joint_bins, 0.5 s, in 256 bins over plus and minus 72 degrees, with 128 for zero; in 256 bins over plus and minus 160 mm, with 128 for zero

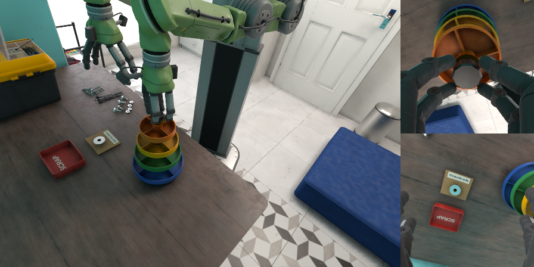R joints 3 -22 91 47 114 154 21, 479 -221 285, 0 0 -100, 0 100 0, 126, tips 18 -74 147, 18 74 147, -18 74 147, -18 -74 147. L joints -25 12 69 23 133 131 -153, 544 -18 253, -1 0 -100, -65 -76 1, 25, tips 18 20 147, 18 -21 147, -18 -21 147, -18 21 147. Torso joints 787. Base. Camera 932 227 632, -69 -21 -69, -40 91 12

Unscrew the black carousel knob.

128 128 128 128 128 128 128 255 128 128 128 128 128 128 128 128 128 128 128 128 128 128 125 130 128 129 139 0 128 112 119 128 152 115 128 151 115 128 106 115 128 128 128 128
